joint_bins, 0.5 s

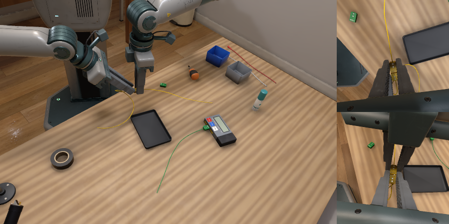R joints 95 17 -94 107 -81 43 -9, 508 179 99, -7 68 -73, 99 10 0, 15. L joints 120 43 -116 122 106 -75 -13, 505 212 94, 0 -1 -100, 99 10 0, 16. Torso joints 543. Camera 1138 111 686, -64 22 -74, 20 97 12

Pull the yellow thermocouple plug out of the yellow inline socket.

126 143 130 136 133 132 119 2 128 128 128 128 128 128 128 3 128
